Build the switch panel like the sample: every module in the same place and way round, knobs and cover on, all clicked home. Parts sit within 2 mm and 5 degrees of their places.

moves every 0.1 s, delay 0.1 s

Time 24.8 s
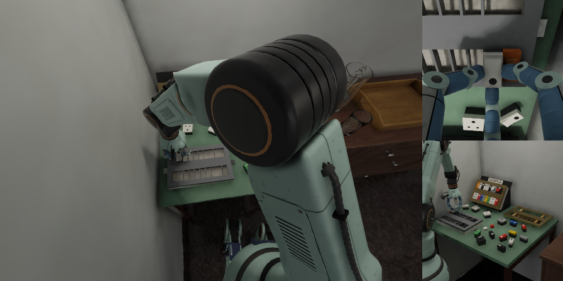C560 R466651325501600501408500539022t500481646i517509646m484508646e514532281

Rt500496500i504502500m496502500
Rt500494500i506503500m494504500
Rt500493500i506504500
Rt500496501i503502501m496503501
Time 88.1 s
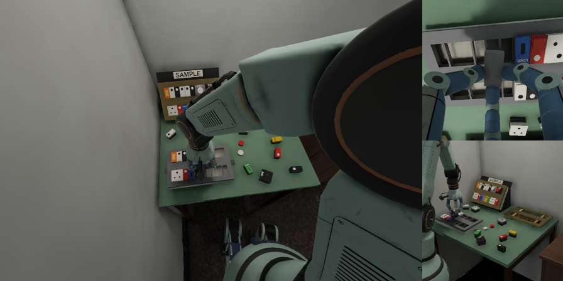C560 R490643309501600497410502544019t500482646i516511646m487507645e532516268

R490509497499496501500
R497505499500499501500
hold
R500500500t500512495i489488493m508495496
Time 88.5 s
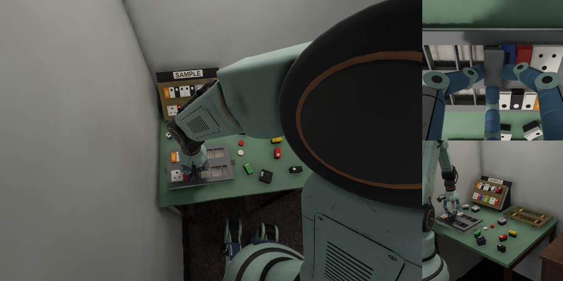C560 R485646307501600497408502538019t500482646i516510646m487507645e527519270

Rt500510496i491489495m505497498
R500501501499500500500i491489494
R501502503496499500500
R501503504493499500500m505496497
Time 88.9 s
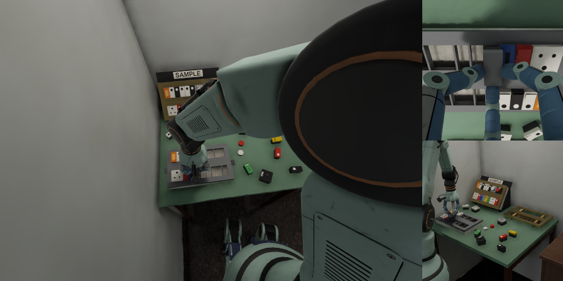C560 R486646308501600494407503538020t500482646i517509646m487508645e527519271

R500503505492498500500
R500504504494499500500
R500505502
R500506500
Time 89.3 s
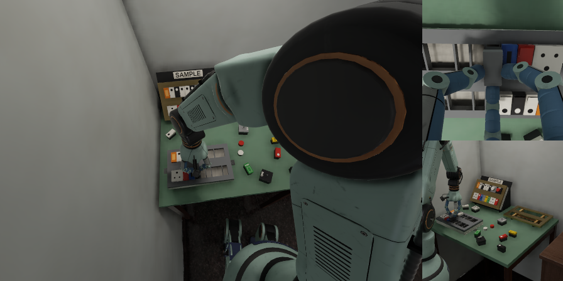C560 R486648309501599486407506536020t500481646i517509646m487508645e526522275

R500506499t500511495m504497498
R500506500
R500505500
R500504501
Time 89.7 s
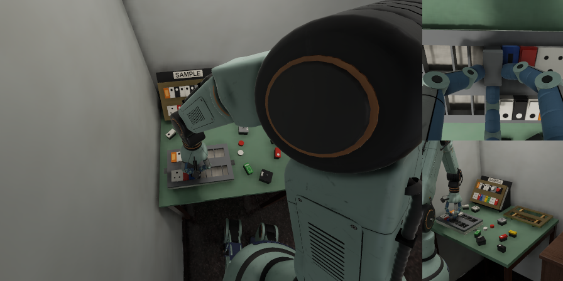C560 R486651309501599486407506536020t500481646i517509646m487508645e525523276

R500503501501499500500
R500503499505500501500t501512494i490489493m503497498
R501503497510500501500
R501502496510500501500
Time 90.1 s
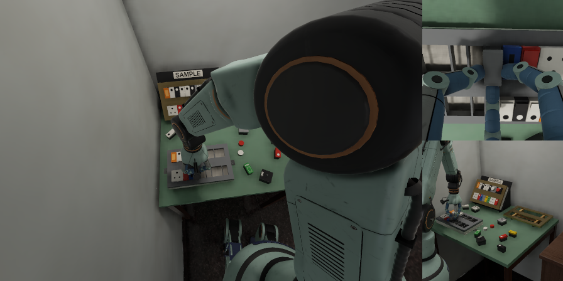C560 R486652309500600493407502536020t500482646i517509646m486508645e525522275

Rt501512494i490488493m504496498
Rt501513494i488486493m506495497
R499502500t501515493i487485491m508494496
Rt501515493i486485491
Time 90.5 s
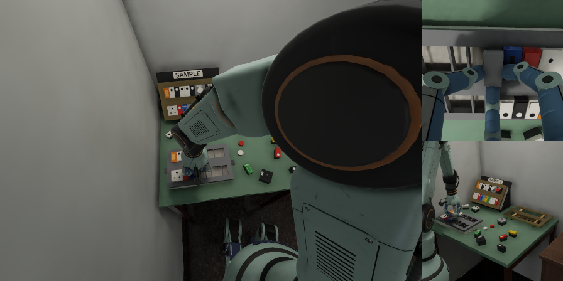C560 R486652308499600498407500536019t500482646i517510645m486508645e526521273

R500500500t501514493
Rt501514493
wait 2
Rt501509496i490491495m505496498
Rt500502499i498497499m501499499
Rt500498500i501501500m499501500
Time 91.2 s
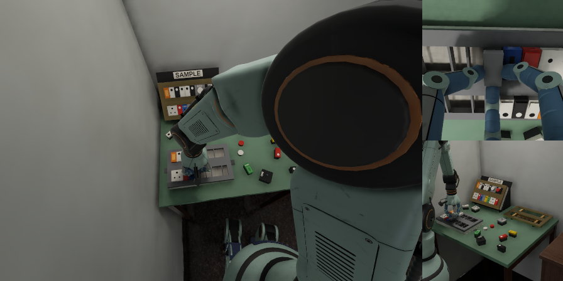C560 R486652308500600498407500536020t500481646i517510646m486508645e525521273

Rt500497500i503502500m497502500
Rt500494500i506503500m493504500
Rt500493500i507504500m492505501
Ri504502500
Ri501501501m496502501
